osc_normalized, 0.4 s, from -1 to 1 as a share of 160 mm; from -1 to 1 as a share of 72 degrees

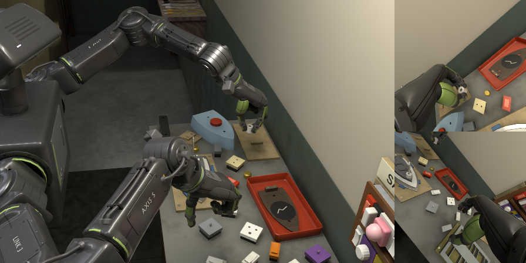R 418 -225 153, -1 0 -100, 94 34 0, 68, tips 15 5 125, 24 88 126, 6 88 126, -10 40 66, -21 39 59. L 593 93 153, 1 0 -100, -100 5 -1, 9, tips 15 -32 124, 24 -55 126, 6 -57 125, -10 -42 57, -22 -41 52. Base. Camera 271 -856 782, 15 82 -55, 99 -16 3

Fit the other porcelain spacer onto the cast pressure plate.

[0.000, 0.000, 0.000, 0.000, 0.000, 0.000, -0.42, 0.000, 0.000, 0.000, 0.000, 0.000, 0.000, 0.000, 0.000, 0.000, 0.000, 0.000, 0.000, 0.000, 0.000, 0.000, -0.538, 0.081, 0.006, 0.000, 0.004, 0.023, 1.00, 0.009, -0.019, -0.006, 0.000, 0.012, -0.005, 0.000, 0.000, 0.000, -0.002, -0.007, -0.007, -0.003, -0.008, -0.008, 0.000, 0.000, 0.000]
